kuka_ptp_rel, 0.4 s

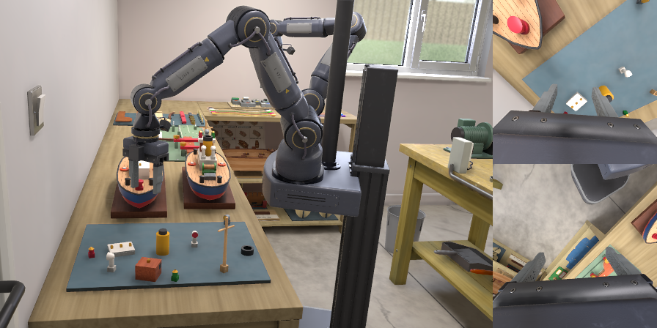R joints -9 -23 -28 108 -29 86 8, 228 -420 324, 0 1 -100, 43 90 1, 110. L joints 14 27 -23 90 -8 54 42, 431 462 146, 0 0 -100, -95 33 0, 62. Torso joints 553. Base. Camera 4 1571 563, 15 -95 -28, -98 -17 6

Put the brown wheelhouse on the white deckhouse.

L: PTP_REL {A1 12.37, A2 3.29, A3 -1.57, A4 -7.69, A5 6.47, A6 1.46, A7 -5.37}
